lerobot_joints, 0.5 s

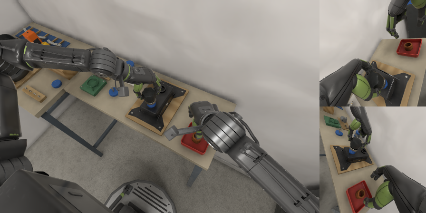R joints 102 52 -86 122 80 -67 40, 440 -117 149, 1 0 -100, 82 57 1, 62, tips 15 8 124, 24 85 126, 7 85 125, -10 40 66, -21 39 59. L joints 120 42 -113 112 88 -50 40, 480 95 138, -1 0 -100, -83 56 1, 44, tips 16 -17 124, 24 -77 125, 6 -76 125, -10 -42 56, -22 -41 51. Torso joints 350. Base. Camera 200 -170 664, 41 32 -85, 50 -86 -8
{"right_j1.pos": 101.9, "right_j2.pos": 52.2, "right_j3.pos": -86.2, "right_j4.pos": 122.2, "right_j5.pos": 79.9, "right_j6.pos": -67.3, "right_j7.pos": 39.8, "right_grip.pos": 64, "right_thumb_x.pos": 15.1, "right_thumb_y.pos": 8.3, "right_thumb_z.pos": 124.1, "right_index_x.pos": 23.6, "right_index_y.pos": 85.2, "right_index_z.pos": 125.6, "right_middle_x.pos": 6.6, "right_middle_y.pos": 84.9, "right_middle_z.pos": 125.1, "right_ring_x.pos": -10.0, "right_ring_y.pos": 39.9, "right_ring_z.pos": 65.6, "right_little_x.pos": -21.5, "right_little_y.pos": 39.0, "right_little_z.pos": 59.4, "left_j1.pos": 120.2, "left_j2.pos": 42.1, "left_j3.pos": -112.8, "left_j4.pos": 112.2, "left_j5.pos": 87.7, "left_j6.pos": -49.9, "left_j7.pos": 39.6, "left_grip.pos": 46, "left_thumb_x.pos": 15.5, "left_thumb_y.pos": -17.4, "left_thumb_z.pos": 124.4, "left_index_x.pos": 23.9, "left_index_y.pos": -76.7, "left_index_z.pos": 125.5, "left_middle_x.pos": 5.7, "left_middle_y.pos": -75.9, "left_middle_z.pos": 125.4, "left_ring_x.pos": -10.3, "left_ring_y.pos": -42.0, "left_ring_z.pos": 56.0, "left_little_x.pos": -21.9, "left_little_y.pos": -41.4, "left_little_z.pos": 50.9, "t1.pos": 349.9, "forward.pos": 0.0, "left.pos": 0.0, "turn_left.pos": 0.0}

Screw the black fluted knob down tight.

{"right_j1.pos": 102.0, "right_j2.pos": 52.2, "right_j3.pos": -86.2, "right_j4.pos": 122.2, "right_j5.pos": 79.9, "right_j6.pos": -67.4, "right_j7.pos": 39.8, "right_grip.pos": 65, "right_thumb_x.pos": 15.1, "right_thumb_y.pos": 7.4, "right_thumb_z.pos": 124.4, "right_index_x.pos": 23.5, "right_index_y.pos": 85.7, "right_index_z.pos": 125.7, "right_middle_x.pos": 6.0, "right_middle_y.pos": 85.7, "right_middle_z.pos": 125.4, "right_ring_x.pos": -10.0, "right_ring_y.pos": 39.8, "right_ring_z.pos": 65.6, "right_little_x.pos": -21.3, "right_little_y.pos": 39.0, "right_little_z.pos": 59.5, "left_j1.pos": 98.1, "left_j2.pos": 41.5, "left_j3.pos": -87.4, "left_j4.pos": 92.7, "left_j5.pos": 117.0, "left_j6.pos": -66.8, "left_j7.pos": -34.9, "left_grip.pos": 30, "left_thumb_x.pos": 16.5, "left_thumb_y.pos": -44.5, "left_thumb_z.pos": 117.4, "left_index_x.pos": 22.2, "left_index_y.pos": -63.4, "left_index_z.pos": 123.3, "left_middle_x.pos": 5.7, "left_middle_y.pos": -62.9, "left_middle_z.pos": 121.4, "left_ring_x.pos": -10.6, "left_ring_y.pos": -43.4, "left_ring_z.pos": 55.4, "left_little_x.pos": -21.7, "left_little_y.pos": -42.1, "left_little_z.pos": 51.0, "t1.pos": 349.4, "forward.pos": 0.0, "left.pos": 0.0, "turn_left.pos": 0.0}
